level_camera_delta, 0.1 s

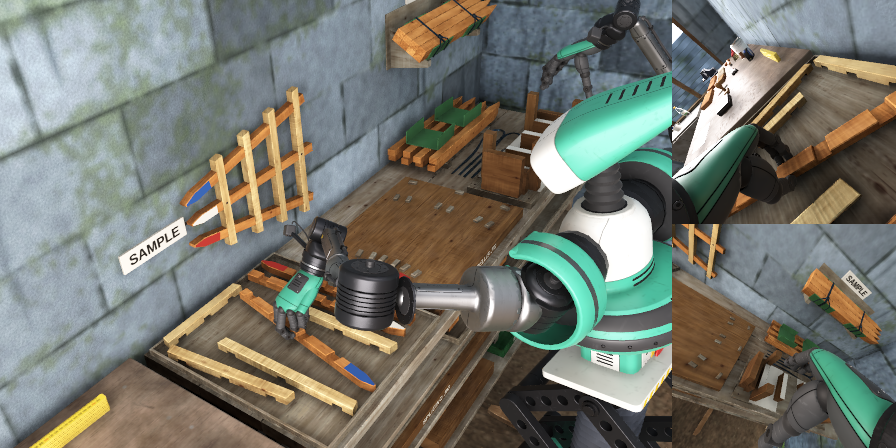R 517 614 1485, 0 100 0, -71 0 71, 96, tips 15 -12 123, 21 106 124, 4 106 125, -13 107 122, -28 104 102. L -147 930 1037, 0 100 0, 70 0 71, 17, tips 15 -30 125, 24 -62 126, 7 -63 125, -10 -40 63, -21 -39 56. Base. Camera 959, -3 54 84, 100 6 0

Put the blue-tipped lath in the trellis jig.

R500500500 L500469500500500500486t502479493i498511496m499509496r500500498l500500498 B500500500
